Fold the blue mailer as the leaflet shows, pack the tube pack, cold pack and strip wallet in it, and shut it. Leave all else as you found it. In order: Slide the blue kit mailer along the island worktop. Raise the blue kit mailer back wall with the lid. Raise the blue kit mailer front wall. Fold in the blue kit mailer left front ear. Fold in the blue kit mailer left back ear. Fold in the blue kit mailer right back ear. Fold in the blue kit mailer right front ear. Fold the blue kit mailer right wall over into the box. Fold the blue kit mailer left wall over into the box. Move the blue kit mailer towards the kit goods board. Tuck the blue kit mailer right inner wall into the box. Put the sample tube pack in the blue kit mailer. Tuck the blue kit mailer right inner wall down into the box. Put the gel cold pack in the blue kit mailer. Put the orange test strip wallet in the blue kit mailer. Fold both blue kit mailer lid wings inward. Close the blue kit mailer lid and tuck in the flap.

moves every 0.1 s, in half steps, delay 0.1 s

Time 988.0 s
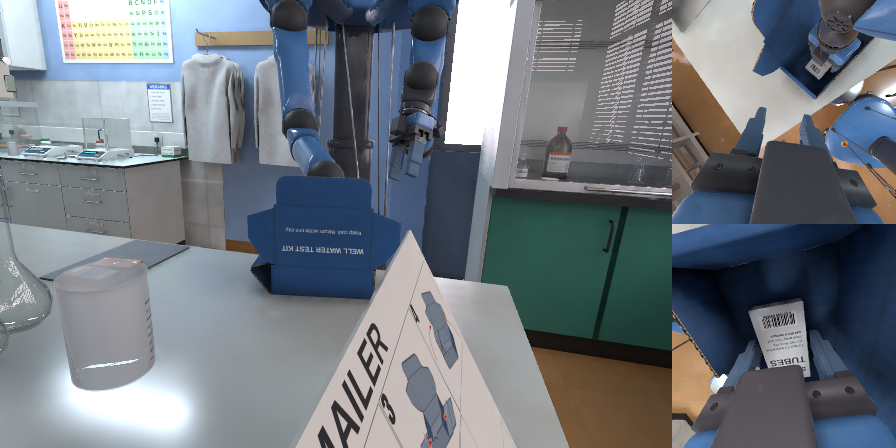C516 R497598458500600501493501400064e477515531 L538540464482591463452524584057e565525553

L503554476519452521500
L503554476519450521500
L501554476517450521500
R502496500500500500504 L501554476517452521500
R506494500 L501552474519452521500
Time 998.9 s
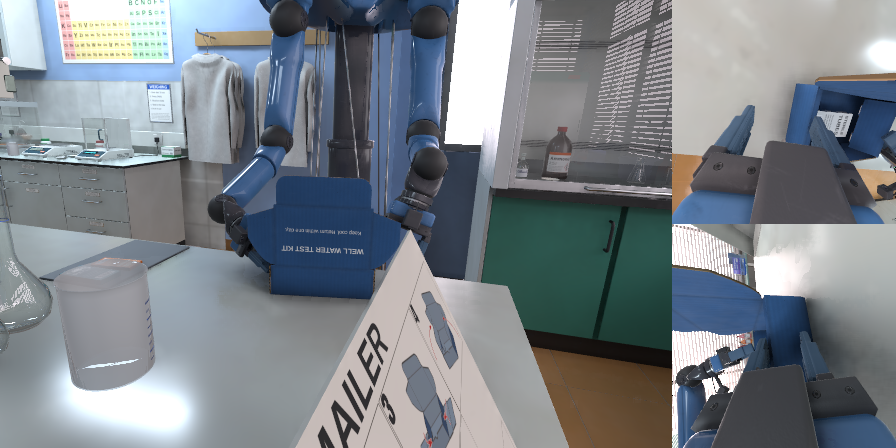C516 R470587459567536435455589503044e457528561 L533585450467591476405468507081e566520541

R512500500511488530500
R512506502513488532500
R512508504513488530500
R512510506515488529495
R512512506515488529500
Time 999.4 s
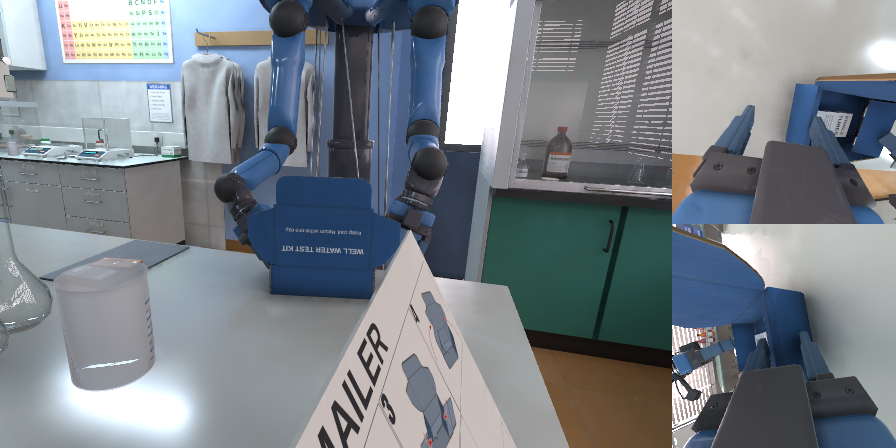C516 R472587460559560446431572506045e460528564 L533585450467591476405468508080e565520541

R512512506517488529500
R510512506517488529500
R506514504519490529500
R506512500519492529496 L500532502
R504514502519492529500
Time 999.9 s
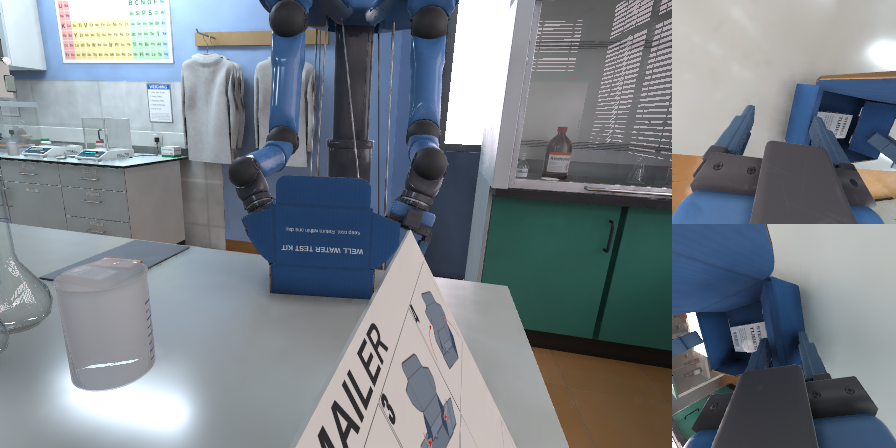C516 R474589462542582462413548507040e462528561 L533585450467591476405468508080e566520541

R504518502517494529497
R502524504515496529493
R502526504515498531500
R502528502515498531500
R500522498511498528500
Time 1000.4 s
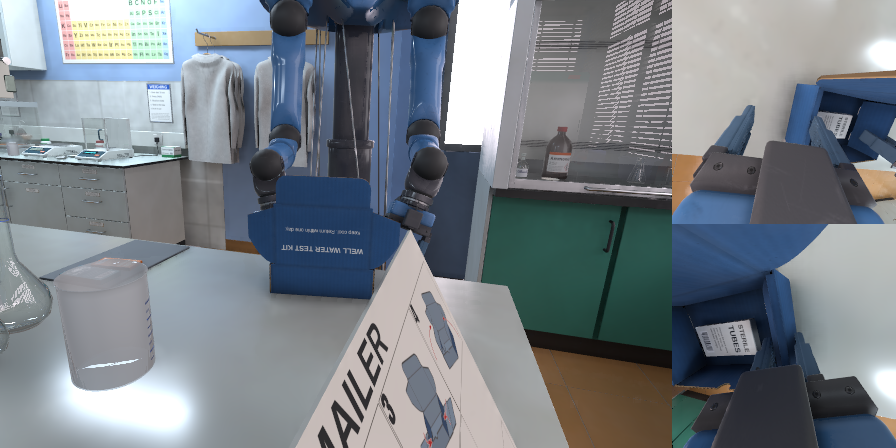C516 R474592463516596476402519508031e464527555 L533585450467591476405468508080e566520541

R500518498509500522500
R498512496
hold
R500508496502498500500
hold
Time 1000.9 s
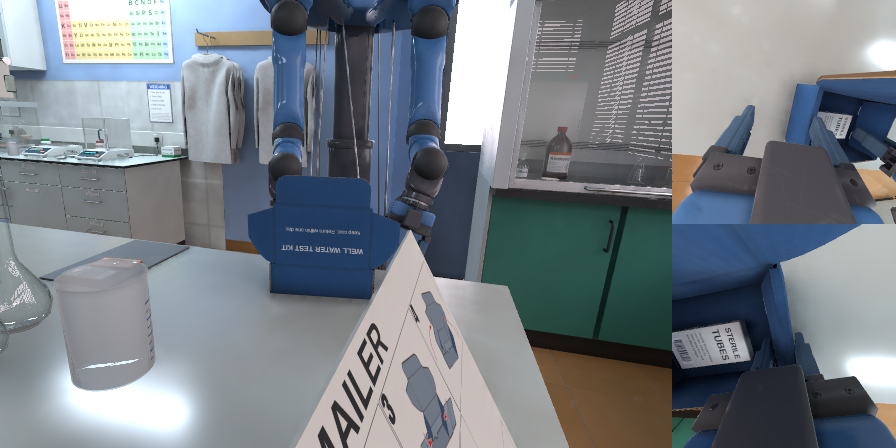C516 R474595463501598482400502508030e467526552 L533585450467591476405468508080e566520541

hold
R498506496502500502490
R496506496502502506490
R494506496500502508490
R492504496500500506500
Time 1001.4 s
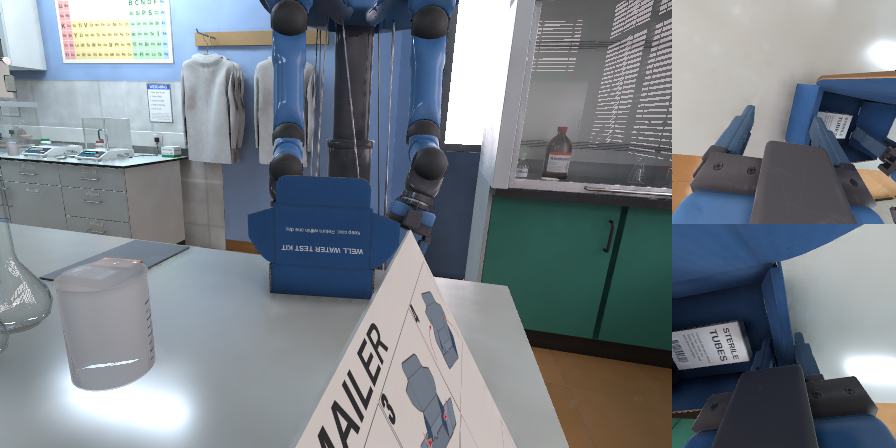C516 R473595463498599483400499508030e467525551 L533585450467591476405468508080e566520541

R492504496502500506500
R494506494502500508490
R494506494502500508490
R498506494502500508491
R500506494502500508492
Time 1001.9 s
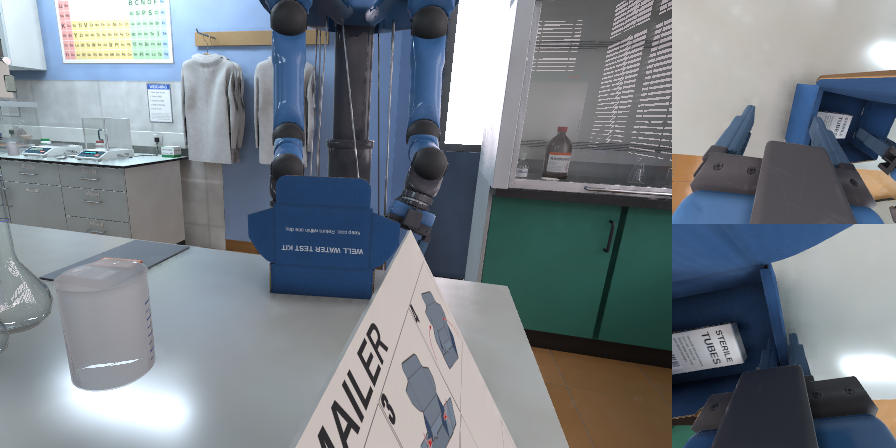C516 R471595464495598483400496509016e467525551 L533585450468591476405468508080e565520541

R500506494500498506493
R502506494500498504493
R502506494502500506493
R500506494502500510500 L500532502
R500506494503500516500
